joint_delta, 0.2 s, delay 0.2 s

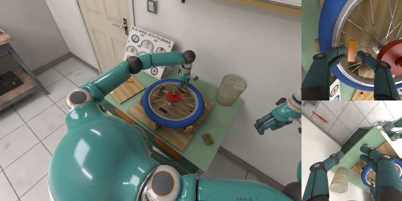R joints 113 85 -66 81 -76 112 65, 498 -399 304, 0 0 -100, -77 63 0, 40, tips 0 -29 146, 12 28 147, -12 28 147. L joints 108 30 -71 52 -90 93 -131, 624 57 115, 0 -1 -100, -100 -8 0, 26, tips 0 22 145, 12 -21 147, -12 -21 147. Torso joints 432. Base. Camera -11 -248 820, 46 42 -78, 68 -74 0

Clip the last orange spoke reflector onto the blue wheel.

R501499500501500501502501t500500500i500501500m500501500 L544563523548530562525505t500502500i500498500m500498500 B500500500
